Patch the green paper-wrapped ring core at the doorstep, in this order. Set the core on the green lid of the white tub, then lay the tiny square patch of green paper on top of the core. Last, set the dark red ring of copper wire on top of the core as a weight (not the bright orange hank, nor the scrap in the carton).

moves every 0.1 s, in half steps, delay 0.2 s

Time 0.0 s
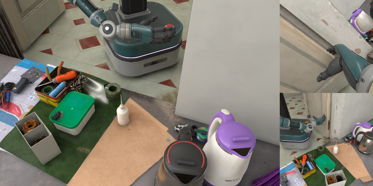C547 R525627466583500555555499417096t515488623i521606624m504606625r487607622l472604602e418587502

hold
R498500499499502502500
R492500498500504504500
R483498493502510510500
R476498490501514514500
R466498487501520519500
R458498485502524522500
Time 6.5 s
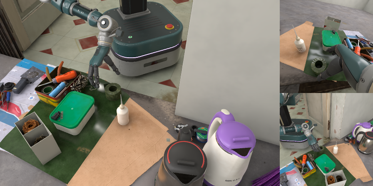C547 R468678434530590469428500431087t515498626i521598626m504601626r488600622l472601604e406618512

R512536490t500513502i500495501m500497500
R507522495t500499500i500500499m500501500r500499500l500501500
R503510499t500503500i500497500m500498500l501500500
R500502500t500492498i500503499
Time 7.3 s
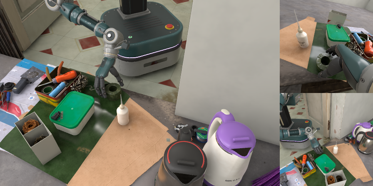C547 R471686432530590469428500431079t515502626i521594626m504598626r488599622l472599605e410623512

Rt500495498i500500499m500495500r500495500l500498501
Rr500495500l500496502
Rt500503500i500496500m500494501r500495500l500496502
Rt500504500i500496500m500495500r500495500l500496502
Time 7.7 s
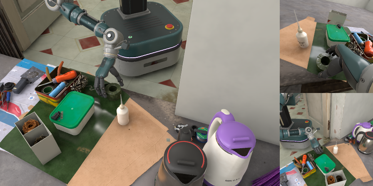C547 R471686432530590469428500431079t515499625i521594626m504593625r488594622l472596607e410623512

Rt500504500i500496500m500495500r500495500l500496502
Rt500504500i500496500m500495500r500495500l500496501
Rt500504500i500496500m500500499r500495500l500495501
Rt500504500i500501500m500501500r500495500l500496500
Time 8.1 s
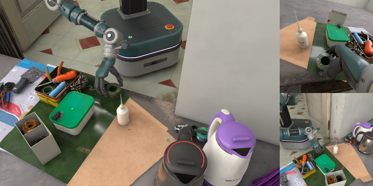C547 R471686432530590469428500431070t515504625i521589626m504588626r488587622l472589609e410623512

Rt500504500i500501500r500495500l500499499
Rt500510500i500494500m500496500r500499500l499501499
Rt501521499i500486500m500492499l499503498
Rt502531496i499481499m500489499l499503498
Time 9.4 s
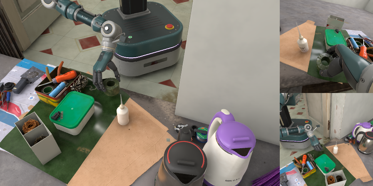C547 R468673430529591469428500431064t514508625i521587626m504587625r487581622l473583609e405617508

R436444450e456430472
R426458443e460426477
R418476437t504532494i499482498r500498500e469436481
R418486437e476446485
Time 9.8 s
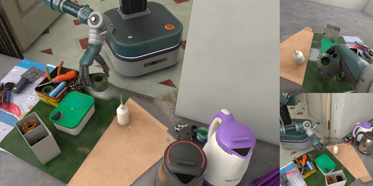C547 R454661418529591470428500431064t514508625i521587626m504587625r487581622l473583609e396604503

R426500443e486464488
R438508454e494480490
R456516468e499494493
R470518480e501500494
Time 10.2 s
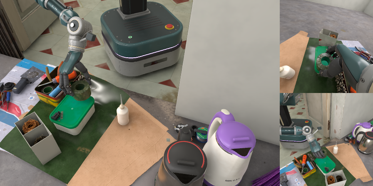C547 R440663407529591470428500431064t515508624i521587625m504587625r487581622l473583609e393596500

R485514490
R493508496
R498500499
hold
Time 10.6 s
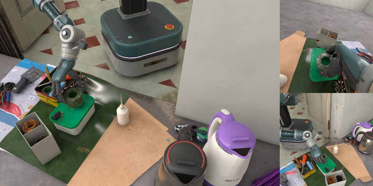C547 R437667405529591470428500431064t515508624i521587625m504587625r487581622l473583609e393597500

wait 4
R501490503
hold
hold
hold
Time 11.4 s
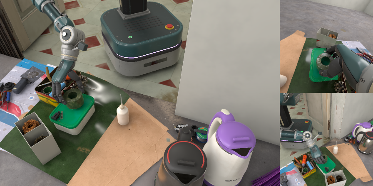C547 R437667405529591469427500431064t515508624i521587625m504587625r487581622l473583609e393597500

R500494500
R500496500
R499500502
R499500502t504532495
R499500502
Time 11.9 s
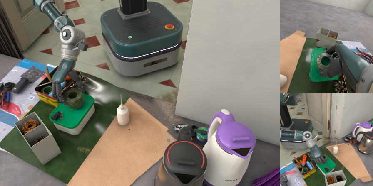C547 R437668405529591469427500431064t515508624i521587625m504587625r487581622l473583609e393597500

R500498500
R501500503
R502500501
R499500502
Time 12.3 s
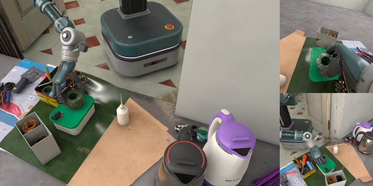C547 R437669405529591469427500431064t515508624i521587625m504587625r487581622l473583609e394598500

R499500502
R499500502
R499502502
R499504502
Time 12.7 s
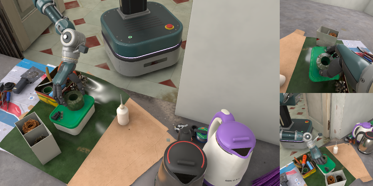C547 R437670405529591469427500431064t515508624i521587625m504587625r487581622l473583609e394599500

R499492502
hold
hold
hold
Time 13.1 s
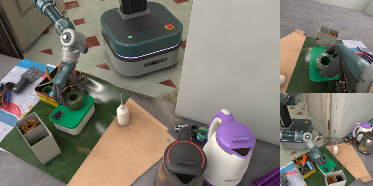C547 R437670405529591470428500431064t516508625i521587625m504587625r487580622l473583609e394599500

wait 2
R503498499t501521498i499488499m501493499r500499500
Rt500505500i500497500m500498500r500499500
Rt500499500i500501500m500501500r500501500l500501500
Rt500499500i500501500m500501500r500502500l500502500
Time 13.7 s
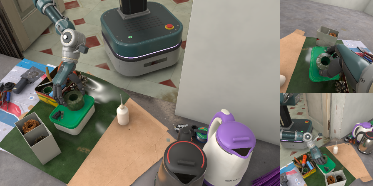C547 R437670404529591469427500431066t516507624i521587625m504587625r487581622l473583609e394600500

Rt500499500i500502500m500502500r500503500l500503500
Rt501498500i500502500m500502500r500503500l500503500
Rt500492500i500506500m500507500r500509500l501504500
R499500502t500489499i500510500m500511500r500515500l500509498
Rt499492500i500508500m500508500l500508497
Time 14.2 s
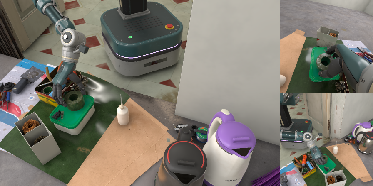C547 R437670404529591469427500431072t516504625i521591625m503590625r487584622l473588609e394600500

Rt499497500i500502500m501502500l499507497
hold
Rt500501500m500499500
hold
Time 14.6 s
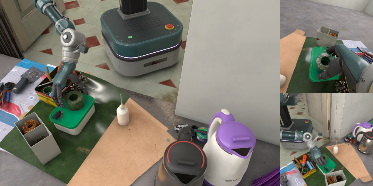C547 R437670405529591469427500431089t515494624i521599625m504599625r487598622l473596607e394600500

Rl500502499
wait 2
R502492501
R499484502
R495468504
R495454506
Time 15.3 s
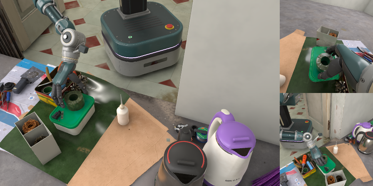C547 R437669405529591469427500431088t515495624i521598625m504598625r487598622l473597606e394599500

R494440508e483460507
R493440510e484462510
R494454508e489476512
R497472505e495490509
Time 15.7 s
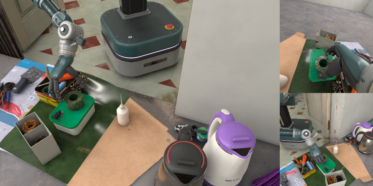C547 R435659406529591469427500431088t515495624i521598625m504598625r487598622l473598606e391592502

R499486502e498494504
hold
hold
hold
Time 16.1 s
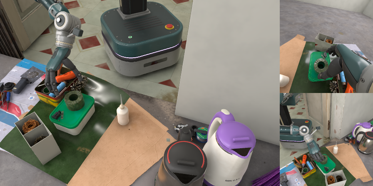C547 R435654407529591469427500431088t515495624i521598625m504598625r487598622l473598606e390590503

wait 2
Rt500499500i499502500m500491499r500497500
Rt500496500i497504500m500471490r500479496l501489503
Rt500494499i495506499m501453470r501453479l504460499
Rt500495499i496505499m502459456r503450456l507444475
Rt500497499r503469455l505459452
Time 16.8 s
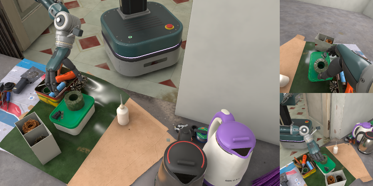C547 R435654407529591469427500431078t515491624i518603625m505565612r487571615l474579611e390590503

Rm501494485l502486461
Ri499501500m501498493l499501479
Rm501500495l500501494
Rm500500496r500500495l500500496
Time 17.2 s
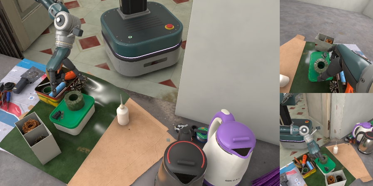C547 R435654407529591469427500431071t515488623i516606623m506544578r490540571l479539563e390590503

hold
R503498499t500508501i500496501
R508498493500498500500t500514502i500491502
R519498481500496500500t500514499i500488501
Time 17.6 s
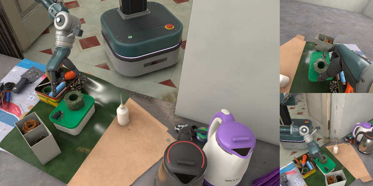C547 R435654407529591469427500431069t515490624i515604624m506544575r490540566l478539559e390590503

R532498465500492500500t500512494i500486496
R543498453500488500500t500511487i500488491e508480429
R549498445500484500500t501510484i501489484
R551498441499484502500t501509489i501490487e523508435
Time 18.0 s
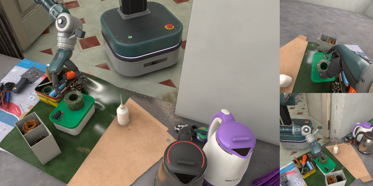C547 R441654400531591471431500427040t515509618i515586621m506544575r490540566l478539559e391588494

R558498433499484502500t501512494i501490492e538558454
R569498425500482500500t501510498i501490498e554584454
R577498423500480500500t501510499i501492500
R580496425499478502500t500501499i500497499m500500499r500500499
